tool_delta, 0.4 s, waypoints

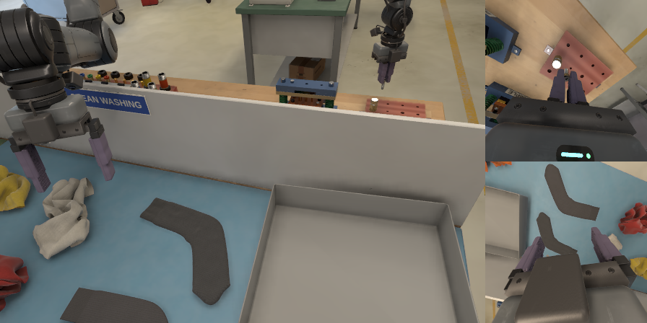R -300 342 376, 4 97 -24, -99 0 -16, 94. L 435 586 1037, 1 100 -1, 99 -1 12, 11. Base. Camera 727, -6 66 75, 100 9 0

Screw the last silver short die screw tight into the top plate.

R500500500 L508407460502500444489 B500500500
